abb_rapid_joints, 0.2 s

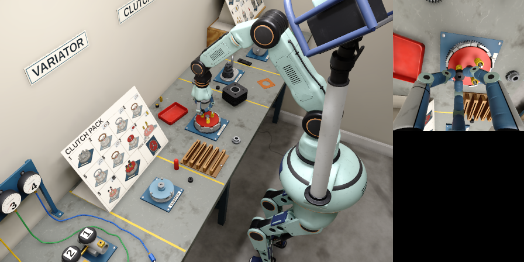R joints 4 28 102 -1 42 -161, 481 -40 88, -1 -2 -100, -92 38 0, 16, tips 0 -15 146, 17 8 146, -13 8 146. Torso joints 268. Base. Camera -38 999 1111, 33 -63 -71, -88 -47 0
MoveAbsJ [4.1,28.3,101.6,-0.6,42.3,-161.2], vmax, fine, tool0;
g_MoveTo 16.4;
Set_thumb [0.0,-15.0,146.1];
Set_index [16.5,8.2,146.0];
Set_middle [-12.9,8.0,146.1];
Set_torso [268.4];
Set_base [0.0,0.0,0.0];

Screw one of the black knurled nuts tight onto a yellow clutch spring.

MoveAbsJ [4.2,28.2,101.8,-0.6,41.9,-142.3], vmax, fine, tool0;
g_MoveTo 1.1;
Set_thumb [1.0,-7.7,142.9];
Set_index [3.4,1.3,138.9];
Set_middle [-4.9,3.8,142.1];
Set_base [0.0,-0.2,0.0];
